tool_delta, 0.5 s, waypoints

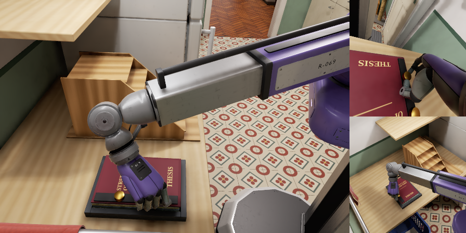R -34 531 345, 0 100 0, 77 0 -64, 4, tips 17 31 104, 18 65 105, 7 34 77, -8 30 70, -18 31 62. Base. Camera 576, 3 62 79, 100 -4 0

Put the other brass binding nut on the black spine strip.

R501496500500500569496t501503499i501495498m500499496r500499495l501500497 B500500500
